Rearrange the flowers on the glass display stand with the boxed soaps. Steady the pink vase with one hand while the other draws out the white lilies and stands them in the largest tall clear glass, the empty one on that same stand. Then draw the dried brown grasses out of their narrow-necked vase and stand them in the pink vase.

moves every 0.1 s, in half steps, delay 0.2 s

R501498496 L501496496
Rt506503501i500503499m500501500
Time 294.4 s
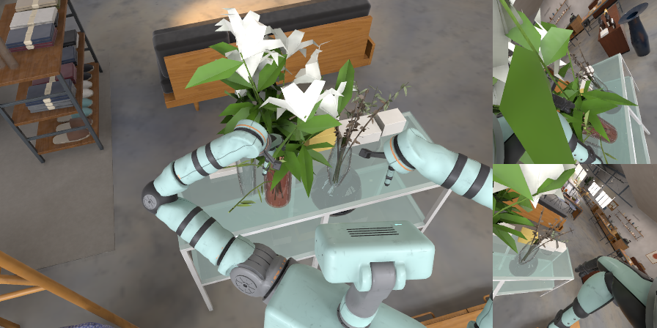C553 R577690387500600500551500586080t513490603i518589604m503590605e624656321 L503703407500600500449500414080t513510603i518411604m503410605e429698375

Rt531522501i501508497m500508499
Rt548548489i503521488m500521494
Rt542569472i504526481m500528489
Rt509574460i504522481m500525486
Rt487554468i502512488m500518487
Rt482530482m500510491
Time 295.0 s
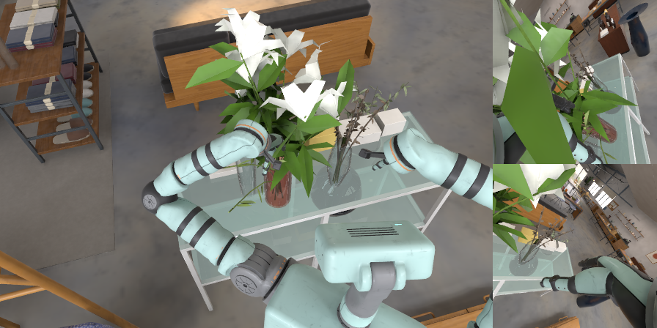C553 R577690387500600500551500586055t566545588i521611591m503615598e624656321 L503703407500600500449500414080t513510603i518411604m503410605e429698375

Rt490511493i500504495m500505495
Rt494504498
R502502497502496501500 L497492493502500497500
R505512496504492501500 L492486487505498493500
R510526497507486500500 L484476474508498486500
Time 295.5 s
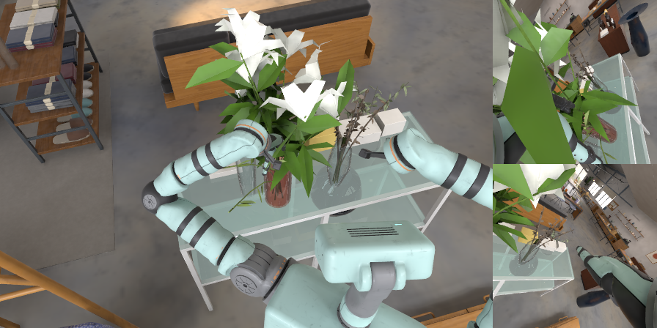C553 R577690387500600500551500586024t549586563i522618585m503628586e624656321 L503703407500600500449500414080t513510603i518411604m503410605e429698375

R514540498509480501500 L477466464512496479500
R515550496509476501500 L470460456515496476500
R515552493510474503500 L467454453515496472500
R516552494510474503500 L466452451516496470500
R517554497510474503500 L464452450515494472500
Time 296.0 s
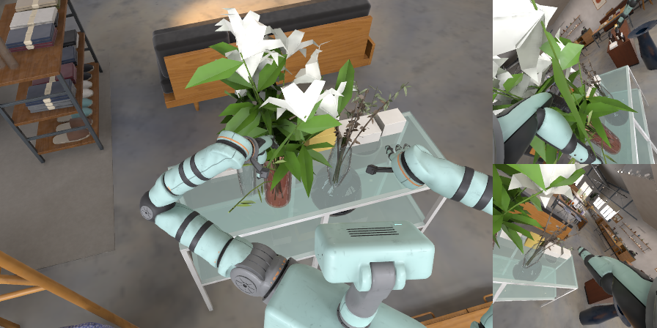C553 R579700387499600506537495593023t547587562i522618585m503628586e634663321 L498696400516598509452516414080t513510603i518411604m503410605e425707373

R515554496510474503500 L464452450515494472500
R514554498510474503500 L466452451516496470500
R510554500512472501500 L466450451516496470500
R504552501512472501500 L465450453516496470500
R500552500510474503500 L465450453516496470500
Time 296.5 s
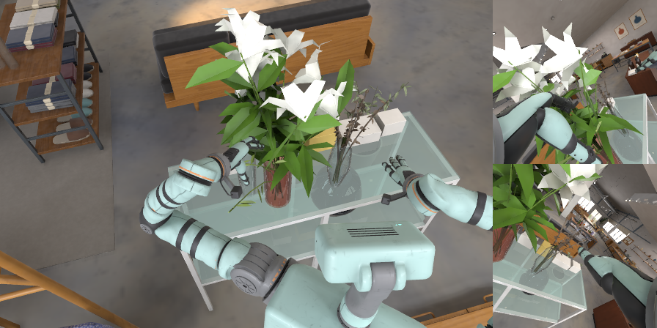C553 R583717387494598517510484598023t547587562i522618584m503628586e649680318 L488682387545585527466544417080t513510603i518411604m503410605e423717370

R496550502510474503500 L464450455516496470500
R490550503510474503500 L457454467514494470500
R485550504510474503500 L446460486508492471500e502514501
R484550506510472503500 L430472509499488470500e502528501
R484550506510472503500e512562504 L416486532491486471500e501536496
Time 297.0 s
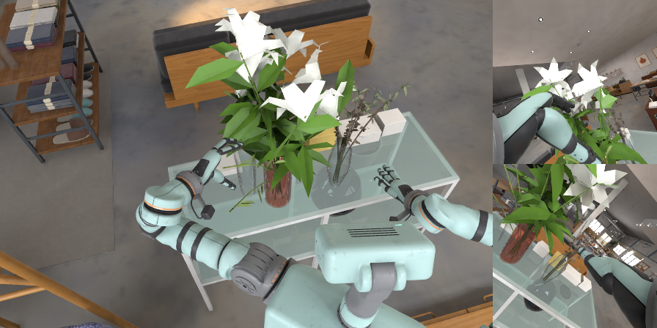C553 R582732389488596525485474595024t547587562i522618584m503628586e656694318 L477669378565564540486562423080t513510603i518411604m503410605e422720370

R484550506512474501500 L408498540487484474500
R483552503512474501500 L403506537487482474500e492542473
R482548505512474504500 L402510531488482475500e494540474
R477546508512474504500 L401516526490480473500e498536479
R467544519510474503500 L403522522490480473500e500532483
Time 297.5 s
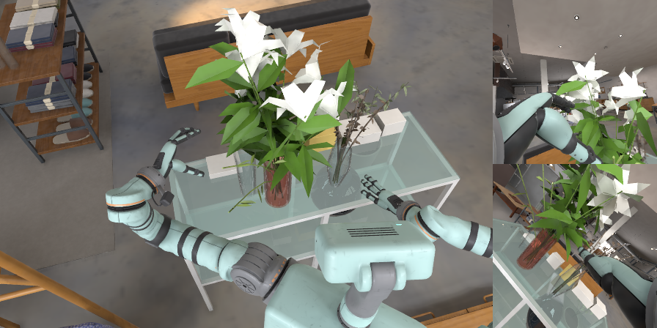C553 R576747391480593530461464585024t547587562i522619584m503628586e658710319 L453667387575549545513555417080t513510603i518411604m503410605e421731365

R453540528510474503500 L405530521487482474500e498534474
R444534534510474503500 L410536517487482476500e498532469
R440528536509478501500 L416536512488482479500e499526477
R448520532509484501500 L434528507490486483500
R464512523507488500500 L453520504494490488500
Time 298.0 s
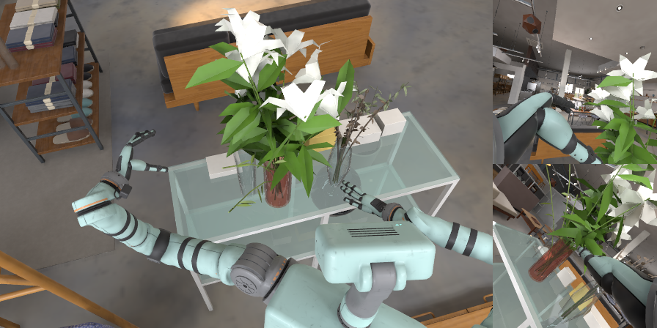C553 R566757398470590533444456570024t547587562i522619584m503628586e652719326 L429674394577537551537540416080t513510603i518411604m503410605e421738360

R481502513504492501500 L476508500496494495500
R493500503 L492500497498496499500
L501498496
Ri500501499
hold
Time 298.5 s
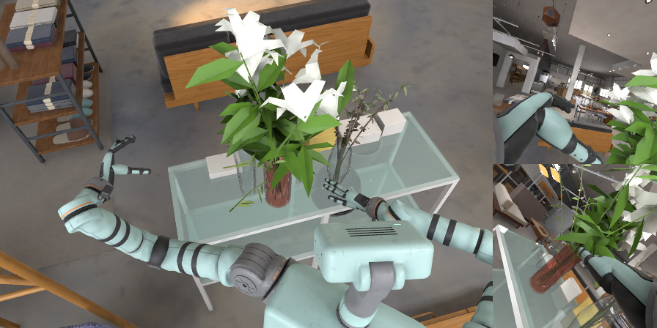C553 R557761404467588534437453562024t547587562i522619584m503628586e645721334 L418679396576533556547531417080t513510603i518411604m503410605e421741357

R500496497
Ri501501499
R501494496i501501499 L502494494
R502494494 L502492494
R501494496i500501499
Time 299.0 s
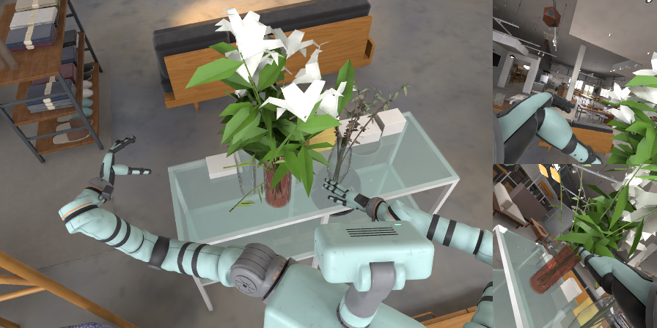C553 R556761404467588534437453562024t547587562i523620582m503628586e645721334 L418679396576533556547531417080t513510603i518411604m503410605e421741357

hold
hold
hold
L502496497
L508492499501504498500
L514488500502506497500
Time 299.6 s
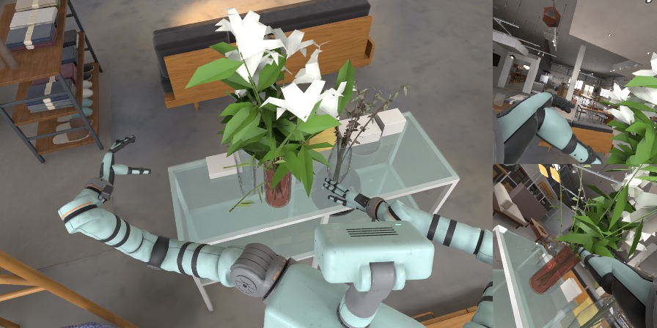C553 R556761404467588534437453562025t547587562i523621581m503628586e646720333 L418679395576533556547531417080t513510603i518411604m503410605e421741357

L522482503502508497500e500500497
L528478505505512496500e497498493
L534474507507514493500e497498493
L540468509507516490500e497498493
L545464512508520489500e497498493
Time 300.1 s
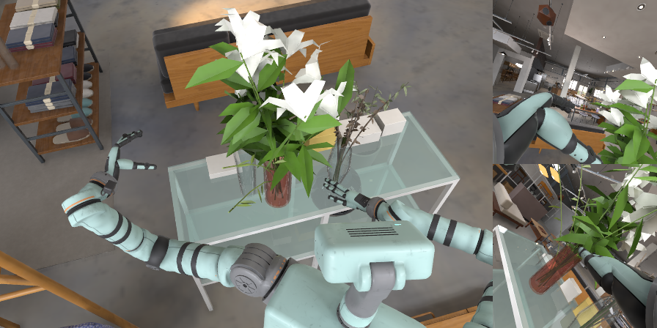C553 R556761404467588534437453562025t547587562i523621581m503628586e645720333 L425674397582528549540532414080t513510603i518411604m503410605e420740356

L548462515509520487500e497500490
L547460516512520484500e497500490
L548456519512520479500e497500490
L548454522513520475500e495494489
L543456526514518473500e496498488
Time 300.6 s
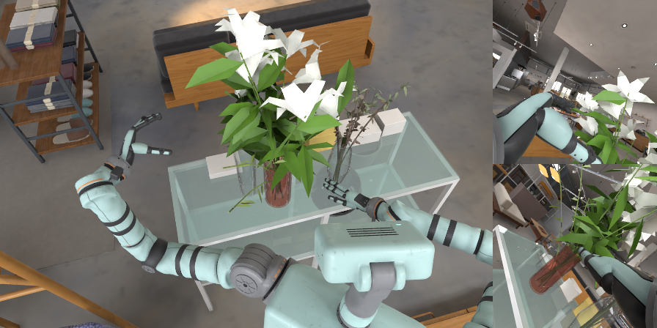C553 R556761404467588534437453562025t547587562i523621581m503628586e645720333 L438664402593512534528535411080t513510603i518411604m503410605e419738353

L535456530515516469500e496498488
L529458532514512463500e495494487
L521464539513506460500e494494484
L509470546513502458500e496498485
L497478549510496455500e496496485
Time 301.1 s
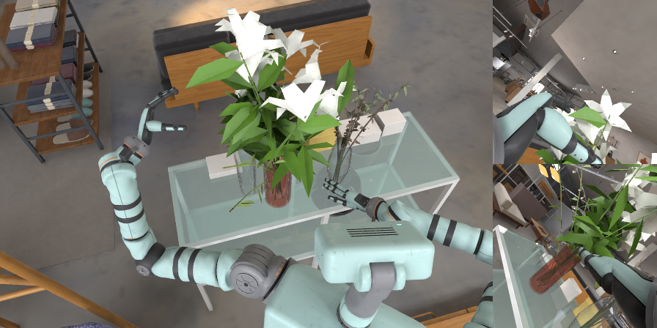C553 R556761404467588534437453562025t547587562i523621581m503628586e645721333 L447652411596480521528538412080t513510603i518411604m503410605e417736349

L483488552509490453500e495496482
L472498554511482454500e494490481
L464506551511472456500e494490484
L458514546512464459500e495488489
L453522538510460461500e496488492
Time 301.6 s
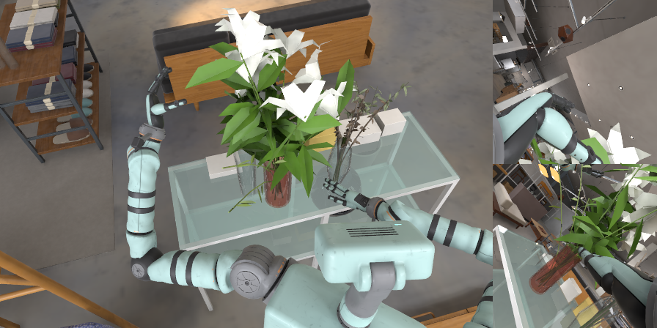C553 R556761404467588534437453562025t547587562i523621581m503628586e645720333 L441649427576441528553530420080t513510603i518411604m503410605e416734346

L449532530508456464500
L444546524503452465500
L442558516500450466500e496484495
L443570508495450465500e496486495
L444578500493450465500e499492502
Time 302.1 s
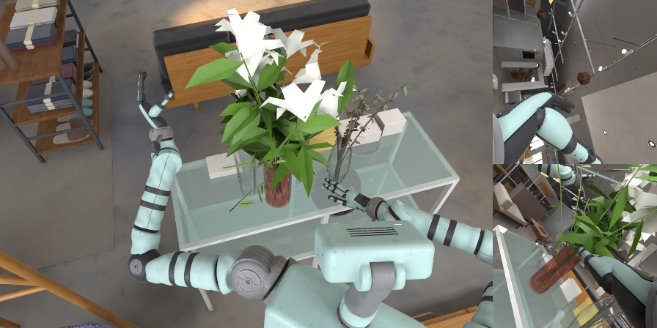C553 R556761404467588534437453562025t547587562i523621581m503628586e646720333 L425660437535420548587510452080t513510603i518411604m503410605e415732344

L447586492490450466500e499490504
L452592485487454466500e497488498
L456598476484456467500e498492499
L460600470483456466500e499492504
L465600466481460467500e499490504
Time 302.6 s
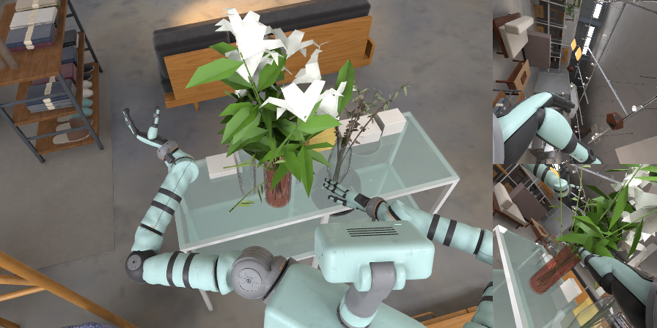C553 R556761404467588534437453562025t547587562i523621581m503628586e646721333 L409686435485423562597477496080t513510603i518411604m503410605e414730343

L471600462481464467500e499492502
L476596458481466467500e499492502
L484592457482470470500e499492502
L488586458482474473500e498494499
L493578458482476473500e500498503
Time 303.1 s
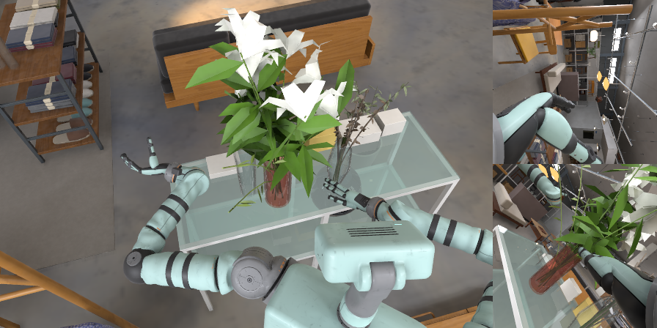C553 R556760404467588534437453562025t547587562i523621581m503628586e646720333 L400712426448443563584455529080t513510603i518411604m503410605e414728342

L496570460484478474500e499496502
L498562464486482478500e499492502
L500552468489486480500e500498503
L501542471492488484500e500498500
L500532476494490488500e502502504
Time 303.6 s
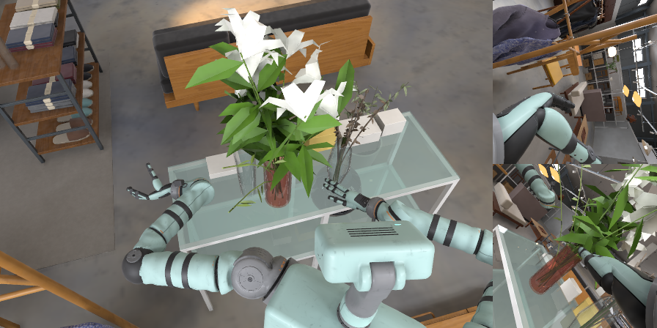C553 R556760404467588534437453562025t547587562i523621581m503628586e645720333 L398735415424468557564444553080t513510603i518411604m503410605e414727341

L503522482494492491500e501498506
L501512488497496493500e500500503
hold
L501498496
hold
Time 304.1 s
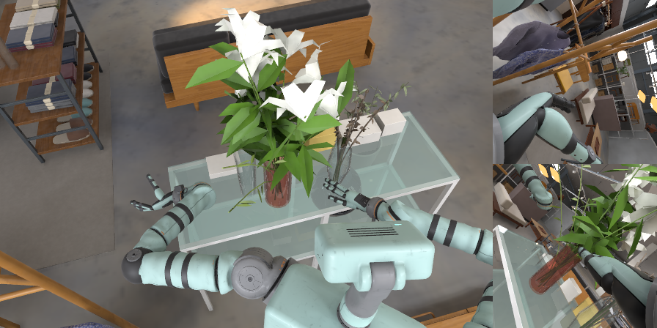C553 R556761404467588534437453562025t547587562i523621581m503628586e645720333 L398742411419476554556442559080t513510603i518411604m503410605e414726341

hold
L511500495500504503500t500499500i500501500m500501500
L525504493501510506500t500495501i500505501m500505500
Re500500500 L539508491502516511500t500496501i500506501e501518491
L551514487504522515500t500495501m500505500e508554479
L561518487507526517500t500494501i500503501m500501500e512570472
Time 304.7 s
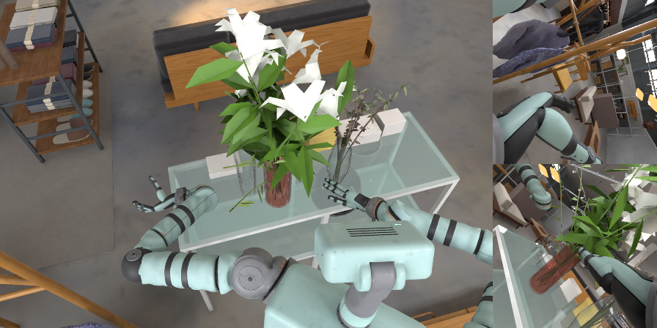C553 R556761404467588534437453562025t547587562i523621581m503628586e646720333 L402743410423473558561443555080t513507604i518415605m503413605e414727340

L566518486506528519500t500488501i500506501m500502500e516568470
L568520484505530521500t500498500i500501500e518562464
L569522485507530522500t500503499i500498499e520556468
L568520487508530520500e521548471
L568520487505530521500e515532476
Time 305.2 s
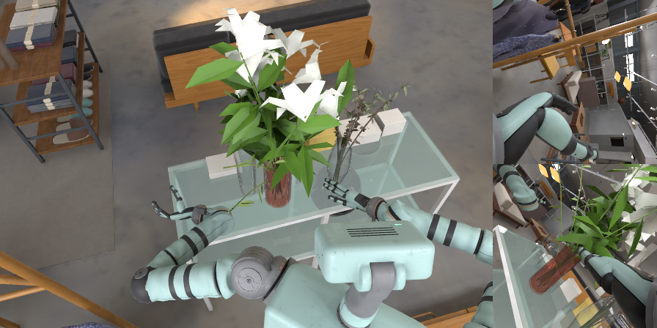C553 R556761404467588534437453562025t547587562i523621581m503628586e645720333 L419749407446458573582454534068t513499605i518420606m503417605e418746331

L568520487505530521500e509518487
L565520487507530522500t500501500
R494500508500498500500 L565520487507530522500
R487504522500494500500 L565520487505530521500
R479504534500490500500 L564520489506530519500
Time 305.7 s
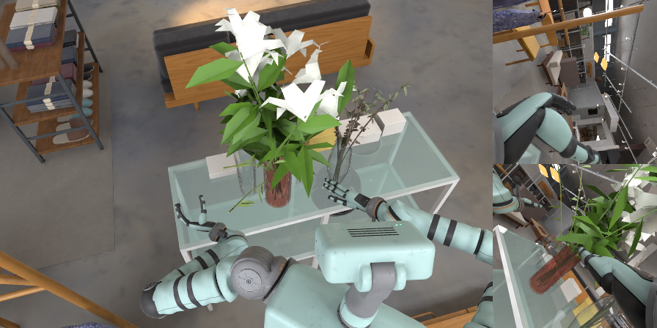C553 R556761404467588534437453562025t547587562i523621581m503628586e645720334 L439754404476446581595470507074t513504604i518417605m503417605e422752327

R474506540500490500500 L564522489505532521500
R474506543500490500500 L567520489505532521500
R476506542500490500500 L567520489505530521500
R474504540502492501500 L575520494505530521500
R472502539502492501500 L583520500506528519500
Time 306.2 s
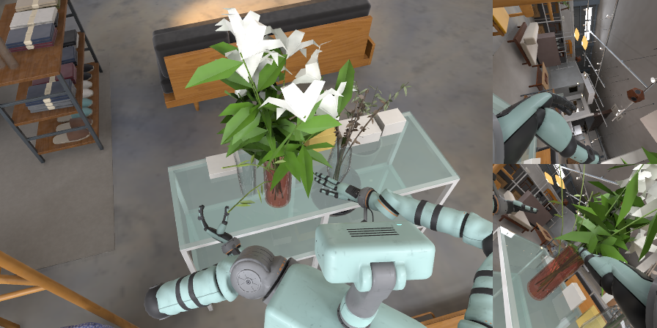C553 R550763415463588530432453556025t547587562i523621581m503628586e629706345 L458761402510441580597488479074t513504604i518417605m503417605e424756328

R470500535500494500500 L587518508506524516500
R466500530 L590516515502520514500
R464498526501500498500 L586510524502514511500e531540549
R465498522 L576502534501512508500e532534555
R469498520 L558494546501508506500e528524554
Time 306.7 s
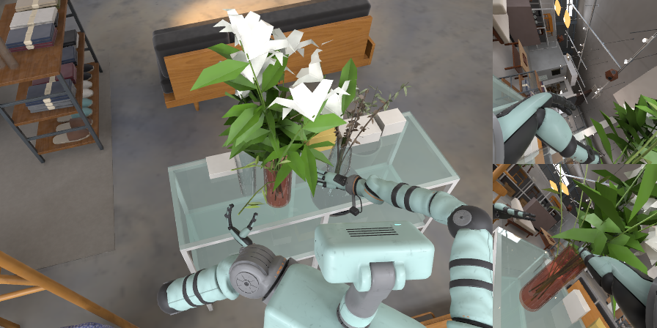C553 R541765425462588527429453552025t547587562i523621581m503628586e610700351 L482766404535440572591503459074t513504604i518417605m503417605e432767337

R474498516 L543488550499504504500
R485498507i500498502 L530488544
Ri500500499 L520488534
Ri500500499 L510492517
Ri500501499 L503496502
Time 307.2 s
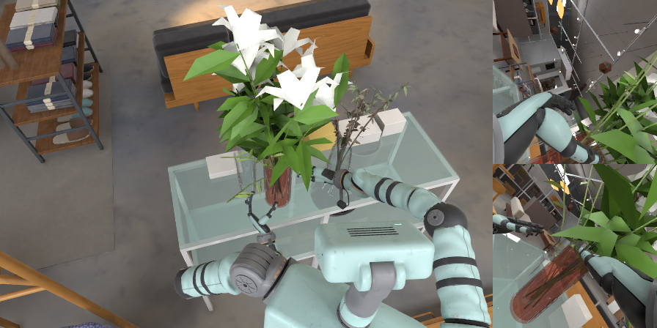C553 R535765430462588528429453552024t547587562i523620583m503628586e602702353 L496765416540441570589506455074t513504604i518417605m503417605e438772349

hold
hold
R492500504
R486502510
R487506508
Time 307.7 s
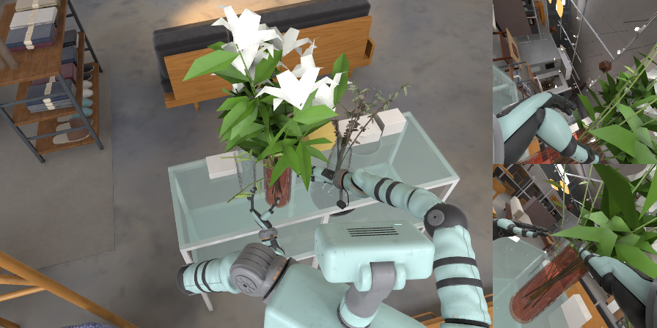C553 R534765430462588528429453552025t547587562i523621581m503628586e600702353 L496764417540441570589506455074t513504604i518417605m503417605e438772349

R490508503
R496510499
R501508498e500520503
R502504497
Ri500501499
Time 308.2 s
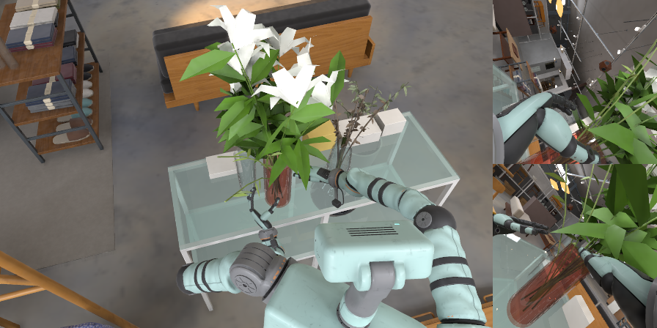C553 R532768433462588528429453552025t547587562i523621581m503628586e597705354 L496764417540441570589506455074t513504604i518417605m503417605e438772349

Rm501500500
R500498497
Ri500498502m500499501 L500496500
L501490508497498498500
R502500497 L501484516495494497500
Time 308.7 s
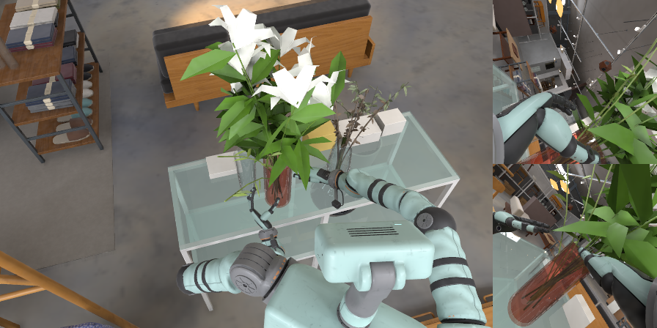C553 R532769433462588528429453552026t547587562i523622580m504630585e598707354 L496764417540441570589506455074t513504604i518417605m503417605e438772349

R502502497i500499501 L501478523493492495500
R501502496m500498502 L502476528492492494500
Ri499498502 L505476528493494495500
Ri499497503m500497503 L506478526495496497500
Ri499497504 L505478523
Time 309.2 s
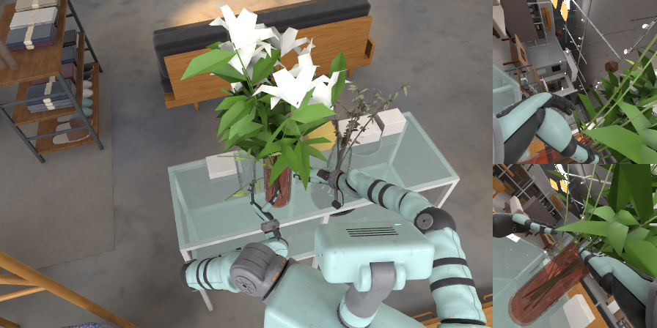C553 R532769433462588528429452552026t547587562i523622579m504630584e598708354 L497760425533444576592500460074t513504604i518417605m503417605e441773353

Ri500497503 L508478520
Ri500497504m500497504 L511480520500498500500
Ri500496504 L511482520
L511482520
Ri499496505m500496505 L509480521
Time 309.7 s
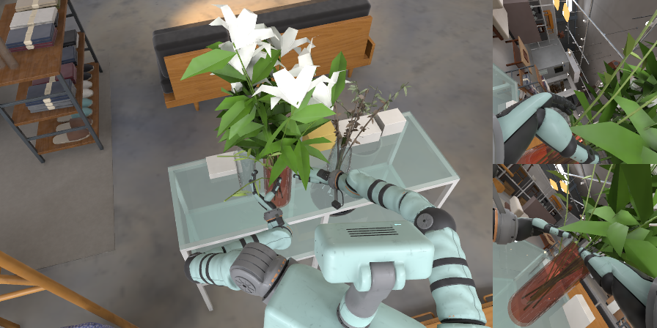C553 R532769433462588528429452552026t547587562i523622579m504630584e598708354 L499755431531445577592498462074t513504604i518417605m503417605e444773359

L508480520
L509480519
Ri500495505 L509482519
Ri500496505m500497504 L508484516
Ri500495505 L506488509
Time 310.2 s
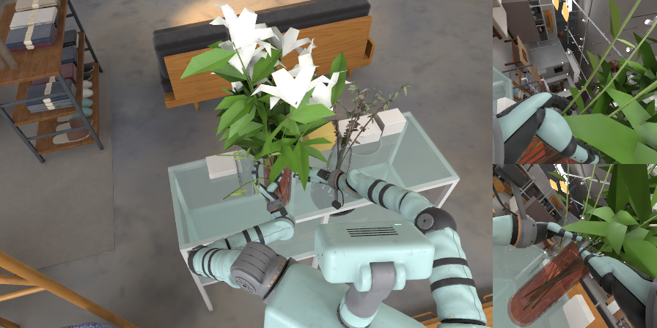C553 R532769433461588529429452552026t547587562i522621580m504630585e598708354 L501751438531445577592498462074t513504604i518417605m503417605e446772365

Rm500497503 Le499492512
Ri500496504
Ri500495505m501497503
Rm501496504 Lt500496500i500504500m500503500
Rm501497503 Lt500494500i500506500m500505500
